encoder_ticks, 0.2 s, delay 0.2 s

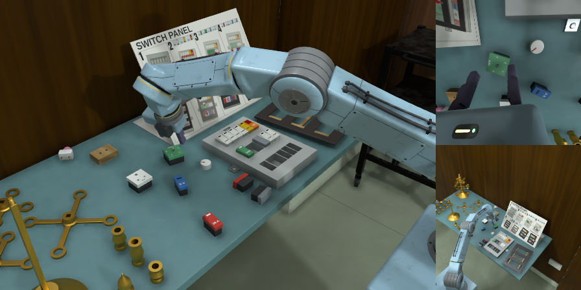R joints -29 62 -19 50 -29 86 -106, 715 186 900, 7 -35 -93, -98 -20 0, 53. Torso joints 485. Camera 52 750 1475, 57 -60 -57, -73 -69 0
1719,2754,1828,2619,1718,3023,841,53,485

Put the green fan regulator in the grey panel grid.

1792,2744,1881,2612,1881,3027,1015,53,485
